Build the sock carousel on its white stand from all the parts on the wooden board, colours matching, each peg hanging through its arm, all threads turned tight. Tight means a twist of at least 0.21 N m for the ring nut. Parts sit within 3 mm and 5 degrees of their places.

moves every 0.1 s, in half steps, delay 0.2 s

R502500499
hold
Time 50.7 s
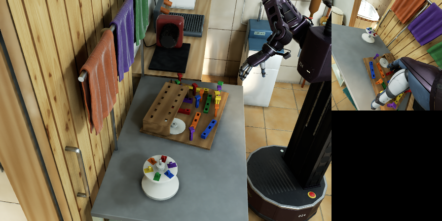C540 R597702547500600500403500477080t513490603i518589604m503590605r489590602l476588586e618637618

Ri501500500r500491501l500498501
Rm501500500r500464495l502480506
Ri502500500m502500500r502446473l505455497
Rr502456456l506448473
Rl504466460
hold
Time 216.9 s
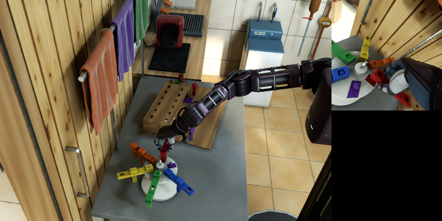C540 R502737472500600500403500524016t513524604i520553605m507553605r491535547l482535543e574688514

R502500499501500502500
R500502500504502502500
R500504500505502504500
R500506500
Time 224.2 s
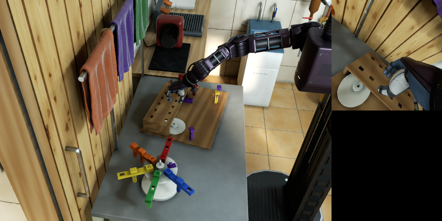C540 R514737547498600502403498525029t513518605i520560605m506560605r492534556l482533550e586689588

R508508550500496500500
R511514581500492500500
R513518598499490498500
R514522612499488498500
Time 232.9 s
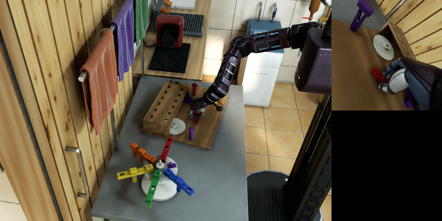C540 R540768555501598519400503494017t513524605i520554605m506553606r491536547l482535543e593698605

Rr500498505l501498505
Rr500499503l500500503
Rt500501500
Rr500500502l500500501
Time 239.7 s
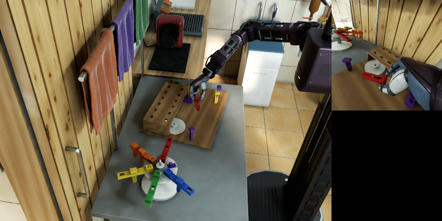C540 R540745562501587450400500497011t513523604i513556605m505536556r492534551l482533546e608692633

Rm500501498r500501498l500501498 B500504500
B500515500
R502500496500500500500 B500531500
R501500490 B500546499
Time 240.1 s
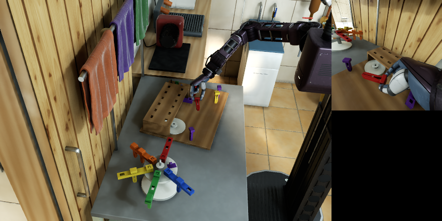C540 R540745561501587450400500497011t513523604i513556605m505537553r492534549l482534544e608692631

Rr500501499l500501499 B501556499
B501560499
B500557500
B500549500
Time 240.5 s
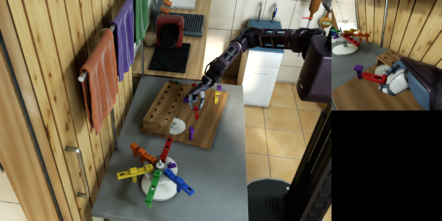C540 R537745538501587450400500497011t513523604i513556605m505537553r492535548l482535543e604692610

B500536500
B500519500
hold
hold
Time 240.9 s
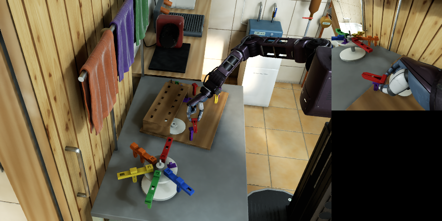C540 R534745522502587451400500497011t513523604i513556605m505537553r492535547l482535543e602692595

hold
hold
R501498490500500500500
hold
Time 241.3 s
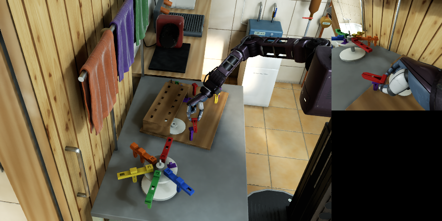C540 R535745525501587450400500497011t513523604i513556605m505537553r492535547l482535543e603692595

hold
hold
hold
hold
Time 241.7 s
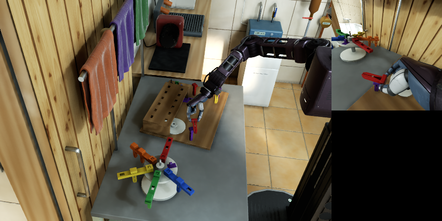C540 R535745524501587450400500497011t513523604i513556605m505537553r492535547l482535543e602692595

R500498496503498501500
R494492487513490501500
R486484478524480504500
R476476463538468507500
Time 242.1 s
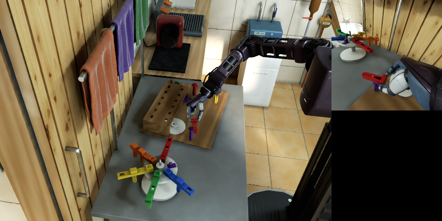C540 R534745524502587451400500496011t513523604i513556605m505537553r492535547l482535543e602692595

R471472454547458510500
R467468448553452516500
R467466448553452521500
R470466448552452526500
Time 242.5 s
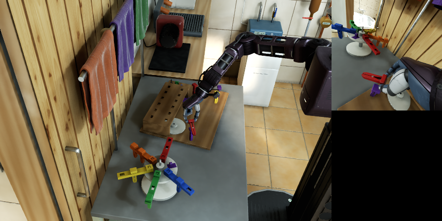C540 R530741518506597476404499473011t513523604i513556605m505537553r492535547l482535543e593685587

R472468449550452530500e463452431
R472468449549452535500
R472470449545452538500
R472470452541452543500
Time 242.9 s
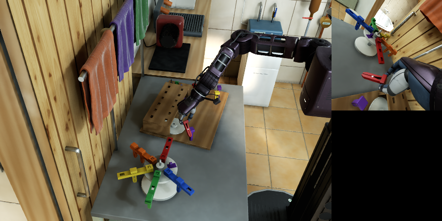C540 R523735509490599511418498443011t513523604i513556605m505537553r492535547l482535543e584675573

R473472453535452544500
R473472453533452548500
R474474455529452550500
R476476458524456549500
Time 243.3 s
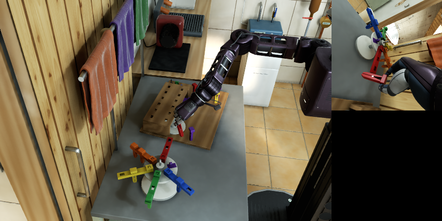C540 R515729501457586528442497419011t513523604i513556605m505537553r492535547l482535542e580670563

R480482465516460544500
R486500474510470534500
R490516485505480523500
R496516493
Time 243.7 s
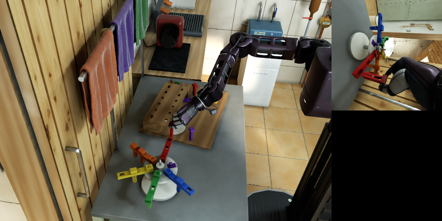C540 R509724493426563522469497405011t513523604i513556605m505537553r492535547l482535542e580672560

R500506496
R502500496501500502500
R503500498
hold
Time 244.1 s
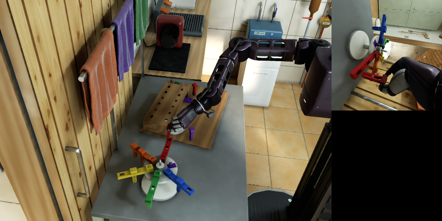C540 R508726492420557518475496403011t513523604i513556605m505537553r492535547l482535542e580677560

hold
hold
R502498499499500498500
R502498499497500495500
R501500502496498490500
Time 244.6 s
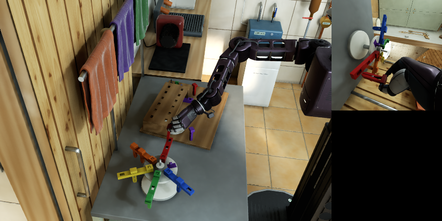C540 R508726492420557519475497403011t513523604i513556605m505537553r492535547l482535542e580677560

R502500503495498489500
R502498503494498487500
R503502501
R502506499
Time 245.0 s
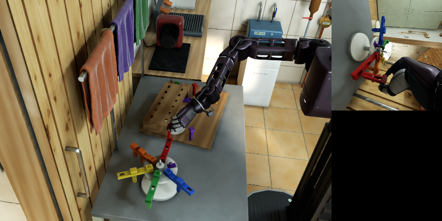C540 R508727492424563515476495403011t513523604i513556605m505537553r492535547l482535542e580675561

R503510498
R502510499
R502510499e498502494
R501510497
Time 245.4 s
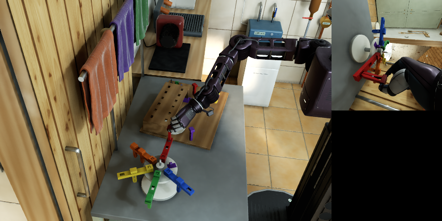C540 R508728492425565515476495403011t513523604i513556605m505537553r492535547l482535542e580675560

R502508496
R502510496
R503506498
R503502498
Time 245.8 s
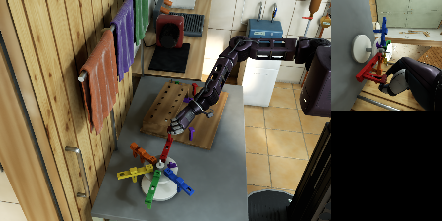C540 R508730492425565515476495403011t513523604i513556605m505537553r492535547l482535542e580676560

hold
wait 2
R501516497
R501532497
R502544496
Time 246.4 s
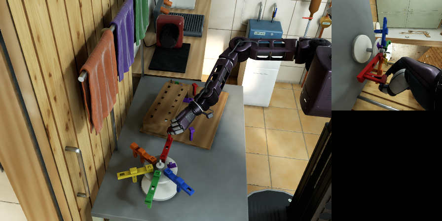C540 R508731492425564515476495403011t513523604i513556605m505537553r492535547l482535542e580677559

R502542496
R502538496
R503530498
R502518499
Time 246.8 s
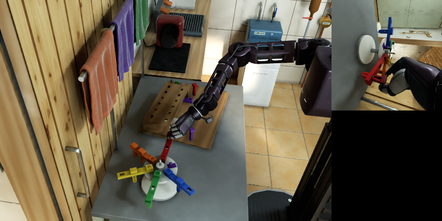C540 R508738492425565515476495403011t513523604i513556605m505537553r492535547l482535542e581683558

R502510499t501511497i502489497r500501500
R501504497t500504499i500496499
Rt500499500i500501500r500499500
Rt500497500i500503500r500499500
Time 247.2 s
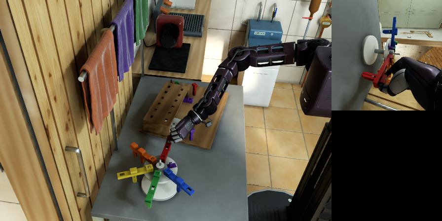C540 R508743492425565515476495403011t513523604i513556605m505537553r492535547l482535542e581687558

Rt500495500i500505500
Rt500493500i500507500m500499504r500500503l500499503
Ri500504500m500499506r500499503
Rt500497500m500499506r500499506l500498505
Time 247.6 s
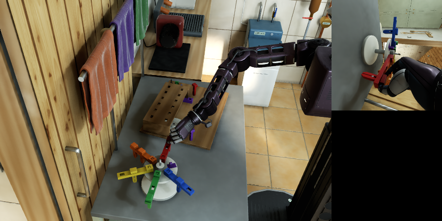C540 R508743492425565515476495403016t512520604i513560605m505537553r492535547l482535542e581687557

Rm500500505l500499502
Rm500500504
Rr500500503l501500503
hold
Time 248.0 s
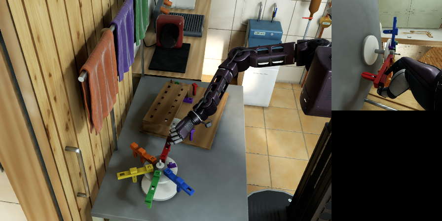C540 R508743492425565515476495403022t512515604i513564605m505536559r492534553l482533547e581687557

hold
R502484499
R502468499
R502458499
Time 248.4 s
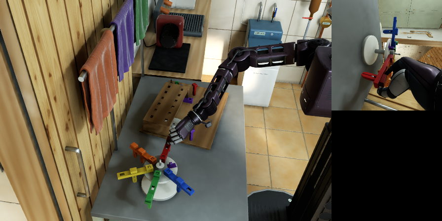C540 R508742492425565515476495403022t512515604i513564605m505536562r492534556l482533550e581687557

R504464500
R502478499
hold
hold
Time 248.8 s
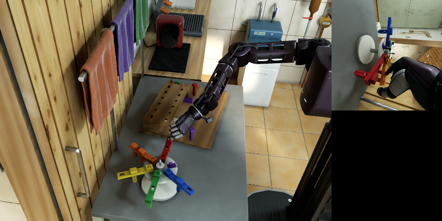C540 R508736492425564515476494403022t512515604i513564605m505536562r492534556l482533550e580682559

R503498498
R503498498
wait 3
Rt500497501i500504501m500500504
Rt500490501i502512501m499504519
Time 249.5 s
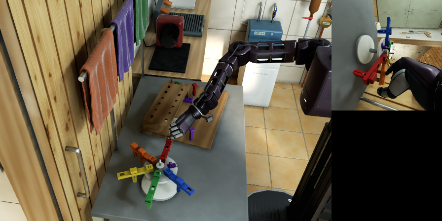C540 R508735492425564515476495403022t512515604i513564605m505536562r492534556l482533550e580681559

Rt500481500i504519500m499523536
Rt500479498i505518499m499544538
Rt500484498m501545524
Ri504507498m501534507
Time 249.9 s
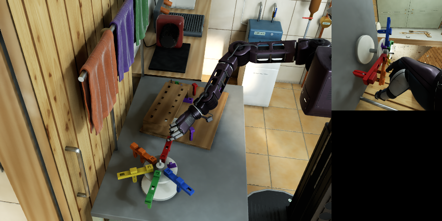C540 R508735492425565515476495403057t512498605i516582606m504555598r492534556l482533550e580681559

Rm501517500
hold
hold
R516500521498508494500t500511501i500485501m500488500
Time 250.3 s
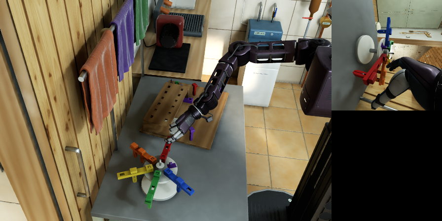C540 R508735492425565515476495403080t512490603i520588604m505589605r492534556l482533550e580681559

R532502546497516488500i500484501
R548502576494526480500t500514501i500486501m500488500e515484564
R557504594492532477500t500512500i500488500m500488500e522480576
R565504606490538473500t500512500i500495500m500488500e530480585
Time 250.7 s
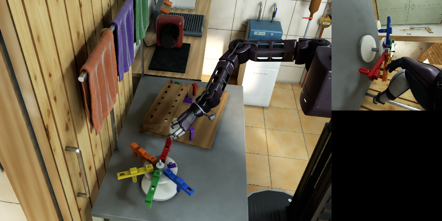C540 R512736497430569519469495405065t512499605i520575605m505579605r492534556l482533550e581681563

R567506609489540471500t500505500i500495500m500495500e539488587
R568506611487540473500t500504500i500498500m500495500e546492587
R569506613486540474500m500499500e554488589
R569508613482540476500t501507499i499496499m500496499r500500498l500500499
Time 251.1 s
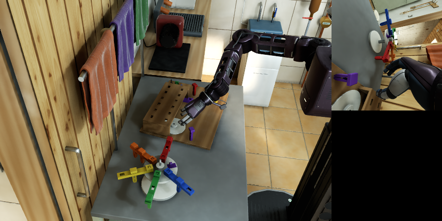C540 R525737518449581529446496416045t512510605i520567605m505568605r492534556l482533550e587678579

R569506613481540477500t500501500i500498500m500499500r499500500l500499500
R569506613481540477500t501507499i500496499m500496499r499500499l500500499
R569506613479540478500t500499500i500501500m500500501r500500501l500500501
R567508614477540479500e595490572
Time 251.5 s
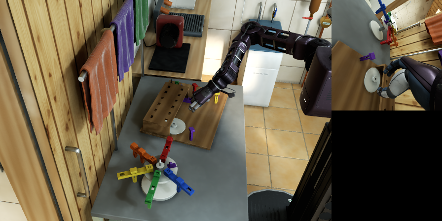C540 R539739541471591528425496434038t513514604i520564605m505565605r492534555l482533549e600677596

R567508614475540483500e603490565
R568506615473540484500e610488558
R569506613474540486500
R565506606476538489500
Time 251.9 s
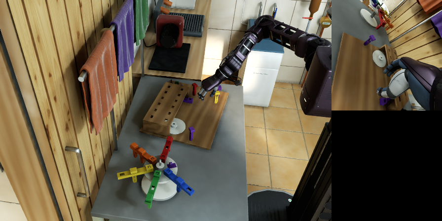C540 R553741563489598518410498457038t513514604i520565605m505565606r492534556l482533550e618675611

R558510591479534492500
R541522564484524494500
R524532537491514496500
R510526515
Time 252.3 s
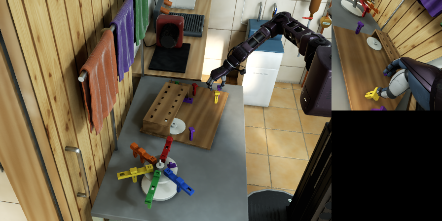C540 R567744584499600502402499482038t513514604i520565605m505565606r492534556l482533550e643674619

hold
R499500498500500500500
hold
hold
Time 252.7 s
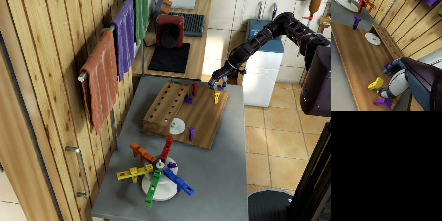C540 R568747586500600500401500485038t513514604i520565605m505565606r492534556l482533550e644675619

R501512497500498500500
R501524497500494500500
R501528497
R499524498t500505500i500496500m500494499
R499516498
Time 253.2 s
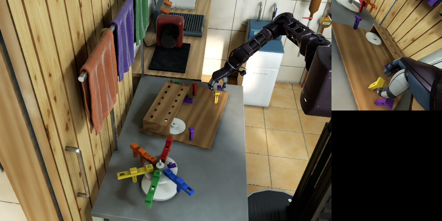C540 R568750586500600500402500483038t513514604i520565605m505565606r492534556l482533550e643676619

R501510497i500496500
R501504497t500504500i500496500m500495500
Rt500503500i500496500
Rt500503500m500496500
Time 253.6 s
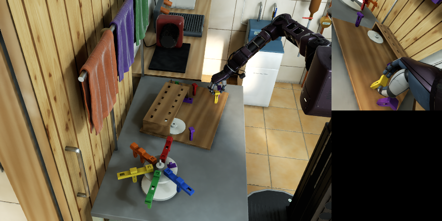C540 R568753586500600500402500482029t513518604i520561605m505560605r492534556l482533550e642677619

Rt500504500i500496500m500495500
Rt500499500m501500500
Ri500499500m500501500
Rt500506499m500498499r500500499l500500499
